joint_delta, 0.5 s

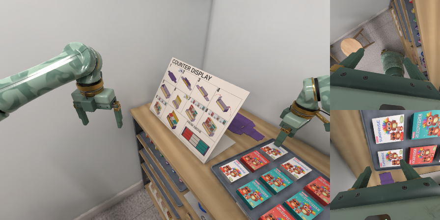R joints 83 37 -66 50 -146 113 114, 618 -386 81, 0 0 -100, -62 78 0, 79. L joints 89 45 -71 92 131 -130 92, 528 266 170, 0 0 -100, 0 -100 0, 110. Torso joints 312. Base. Head 7 36. Camera 162 11 513, 80 10 -59, 12 -99 0

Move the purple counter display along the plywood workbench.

R500500500500500500500500 L500500500500500500499500 B541524502
